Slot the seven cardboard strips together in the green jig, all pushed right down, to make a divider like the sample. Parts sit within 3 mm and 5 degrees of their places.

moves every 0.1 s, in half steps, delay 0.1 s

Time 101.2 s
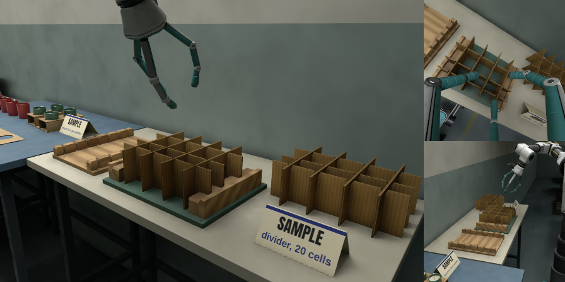C517 R479530437532587539578500437072t500458699i536521699m464521700e496460331

hold
hold
hold
hold
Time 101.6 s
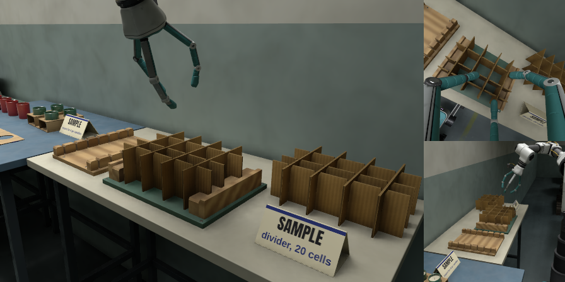C517 R479530437531587539578500437072t500458699i536521699m464521700e496460331

hold
hold
hold
hold
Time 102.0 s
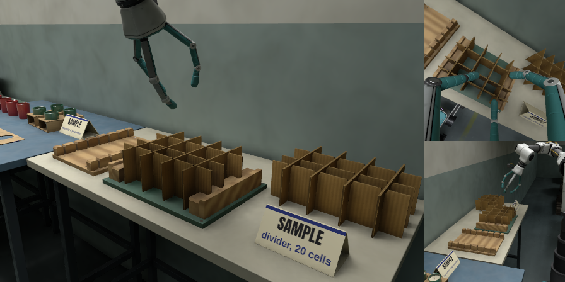C517 R479530437531587539578500437072t500458699i536521699m464521700e496460331

done
